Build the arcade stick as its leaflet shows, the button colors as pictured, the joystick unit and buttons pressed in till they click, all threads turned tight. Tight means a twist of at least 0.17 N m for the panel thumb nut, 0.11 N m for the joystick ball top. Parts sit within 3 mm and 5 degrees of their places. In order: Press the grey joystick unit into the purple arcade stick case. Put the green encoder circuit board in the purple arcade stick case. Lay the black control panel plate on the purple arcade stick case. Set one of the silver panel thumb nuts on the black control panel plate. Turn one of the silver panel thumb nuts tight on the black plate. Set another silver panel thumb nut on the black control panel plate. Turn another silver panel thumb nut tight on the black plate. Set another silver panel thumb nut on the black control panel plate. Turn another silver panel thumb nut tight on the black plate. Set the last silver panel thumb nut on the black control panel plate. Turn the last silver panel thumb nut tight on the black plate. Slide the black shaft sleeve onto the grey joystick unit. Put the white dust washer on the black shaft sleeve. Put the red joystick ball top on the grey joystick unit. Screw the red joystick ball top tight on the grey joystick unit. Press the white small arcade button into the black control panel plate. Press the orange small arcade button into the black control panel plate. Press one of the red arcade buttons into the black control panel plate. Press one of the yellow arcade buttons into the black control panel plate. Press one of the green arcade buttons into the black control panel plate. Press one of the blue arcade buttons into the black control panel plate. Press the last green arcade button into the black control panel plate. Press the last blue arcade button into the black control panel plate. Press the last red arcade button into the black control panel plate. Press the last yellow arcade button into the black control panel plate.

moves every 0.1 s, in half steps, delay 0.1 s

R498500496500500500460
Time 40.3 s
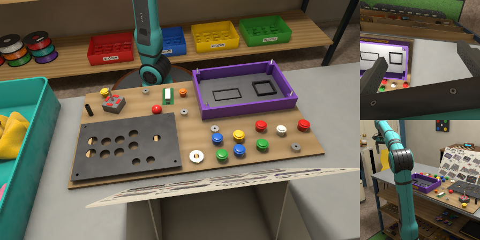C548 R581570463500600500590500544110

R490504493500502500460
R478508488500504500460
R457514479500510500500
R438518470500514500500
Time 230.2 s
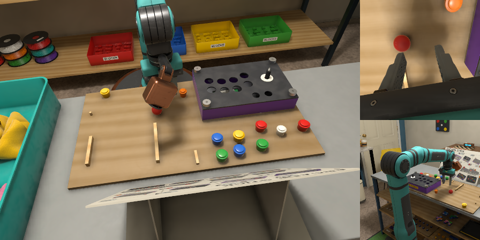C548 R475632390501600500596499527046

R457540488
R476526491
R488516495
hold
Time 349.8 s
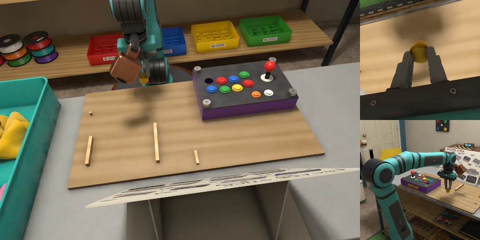C548 R464625411499600500599501512023

R644482494
R644486494
R644488494
R641492494
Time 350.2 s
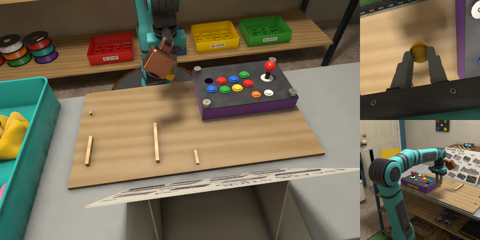C548 R487622411499600500599501512023

R636496494
R620502494
R603508494
R576512494
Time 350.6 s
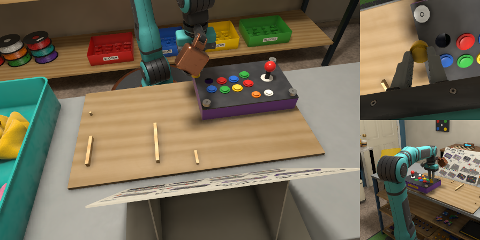C548 R506621410499600500599501512023

R552516496
R530514497
hold
hold
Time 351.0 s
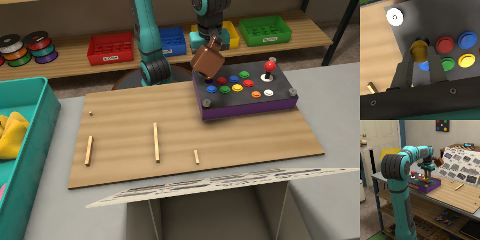C548 R513623410500600500599500512023

hold
hold
R498512496
R498522496
R498532496
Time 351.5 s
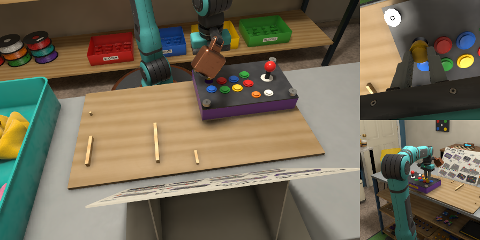C548 R513624410500600500599500512023

R500536497
R500538497
R500536497
R498538496
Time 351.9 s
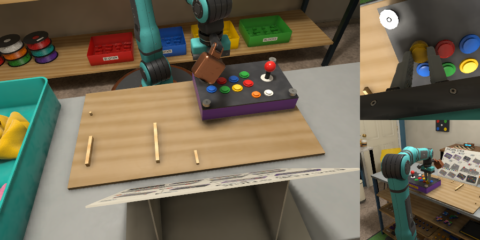C548 R513629410500600500599500512023

R499534499
R499524499
hold
R498512496
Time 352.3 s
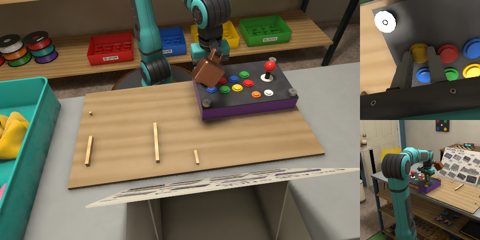C548 R513632410501600499599499512023

R498504496
R498498496
R498494496
hold
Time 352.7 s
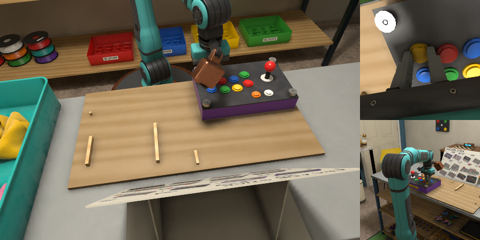C548 R513632410501600500599499512023

hold
hold
R498494496499500501510
R498494496499500501507
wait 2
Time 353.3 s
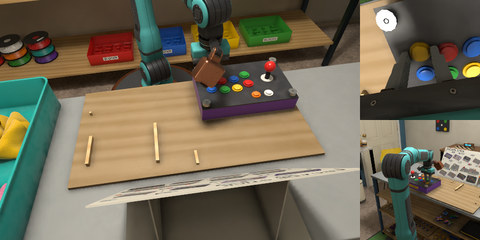C548 R513631410500600500599500512030

R499502499
hold
hold
R501488499
R504472501
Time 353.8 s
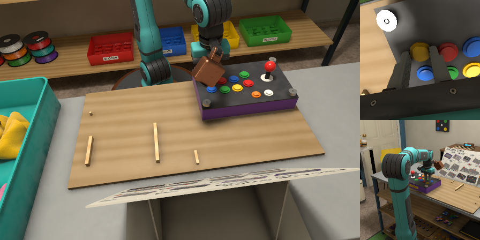C548 R513631410500600500599500512030

R512450508
R518432516501500499540
R529414527501500499540
R538400535501500499538
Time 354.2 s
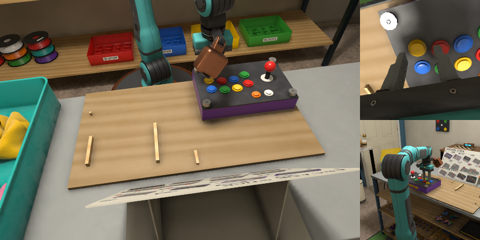C548 R516621412500600500599500512064

R546390542
R549386545
R552386547
R552392547
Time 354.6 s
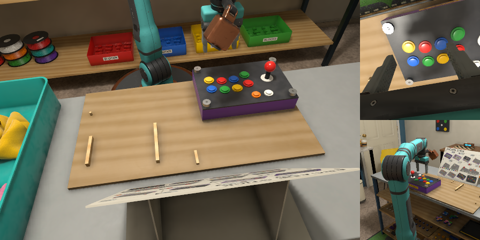C548 R524603419500600499599500512080

R547406543
R541424538
R532448530
R525470523
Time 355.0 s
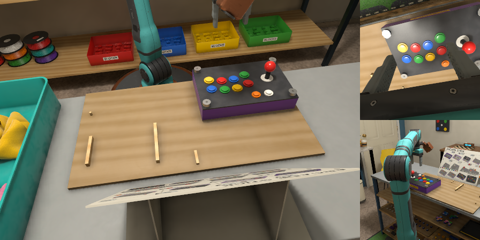C548 R531590426500600500599500512080

R515486514
hold
hold
hold
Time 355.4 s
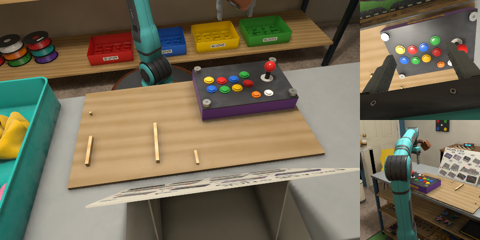C548 R533588428500600500599500512080

hold
hold
hold
hold
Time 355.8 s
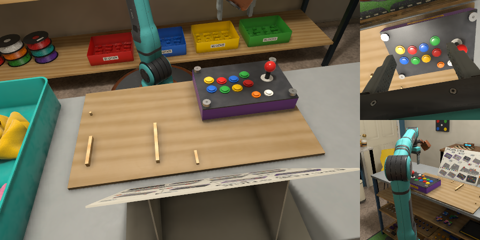C548 R533588428501600500599499512080

hold
hold
hold
hold
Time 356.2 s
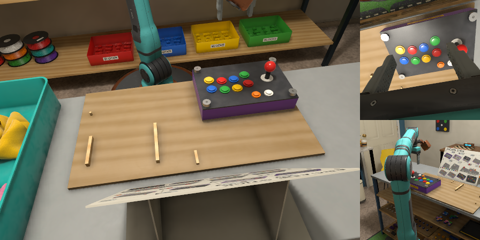C548 R533588428501600500599499512080

done
